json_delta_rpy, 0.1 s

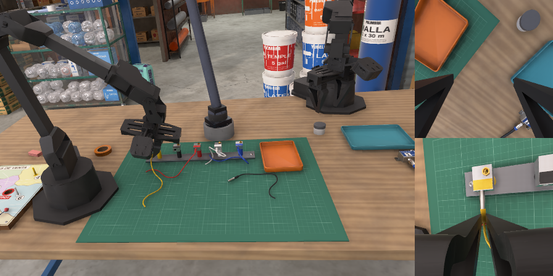R 70 -255 49, -34 -4 -94, 54 81 -23, 4. L 282 179 141, -3 -3 -100, -4 100 -3, 66. Camera 812 -440 484, -79 38 -47, 48 87 -9

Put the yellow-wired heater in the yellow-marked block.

{"right": {"position": {"x": -2.0, "y": 1.3, "z": -0.2}, "rotation": {"roll": 0.1, "pitch": 0.3, "yaw": 0.0}, "grip": 0.00}}
